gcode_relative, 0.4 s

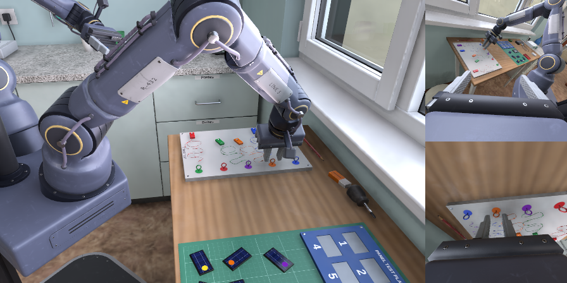R 456 -440 26, 32 26 -91, -68 73 -3, 26. L 378 51 250, -4 -93 -38, -95 -7 29, 110. Camera -228 -743 500, 69 51 -50, 60 -80 0

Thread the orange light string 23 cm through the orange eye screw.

T1 G91 G1 X-9.7 Y-6.8 Z-4.8 A-12.9 B6.8 C4.4 S21.6
T2 G91 G1 X0.2 Y0.3 Z-0.1
